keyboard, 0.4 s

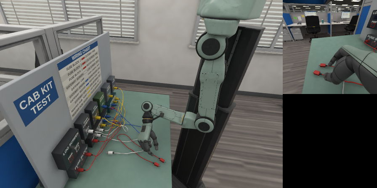R 102 761 587, 45 82 -35, -62 0 -78, 16, tips 20 31 149, 20 81 150, 8 52 89, -13 48 80. Base. Camera 816, 2 53 85, 100 -4 0

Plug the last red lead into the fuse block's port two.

> d37 f9 s20 x5 thumb -1 1 0 index 0 -2 0 middle -1 -1 0 ring 0 0 1
